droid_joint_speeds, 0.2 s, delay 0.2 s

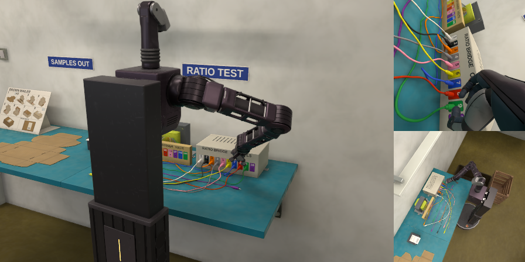R joints 62 55 -106 103 -5 -27 51, 494 -174 95, 43 -16 -89, 58 81 13, 9, tips 14 24 90, 14 55 92, 5 36 62, -8 34 56, -18 33 50. Torso joints 791. Base. Camera -935 -717 724, 84 46 -30, 48 -88 0

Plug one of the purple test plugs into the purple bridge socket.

[-0.12, -0.16, 0.02, 0.23, 0.05, -0.97, 0.33, 0.89, 0.000, 0.000, 0.000, 0.000, 0.000, 0.000, 0.000, 0.000, 0.000, 0.000, 0.000, 0.000, 0.000, 0.000, 0.000, 0.002, 0.000, 0.000, 0.00]
